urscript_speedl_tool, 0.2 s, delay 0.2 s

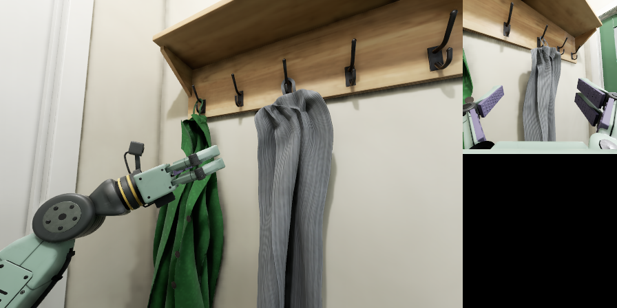R -50 -29 372, 82 -41 40, 45 1 -89, 120. Head -64 -6. Camera 1341, 0 -10 99, 100 0 0

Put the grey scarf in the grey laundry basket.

speedl(in_tool([-0.050, -0.049, 0.160, -0.34, -0.11, -0.12]), a=5)
rq_move(0)
set_head([0.00, 0.00])
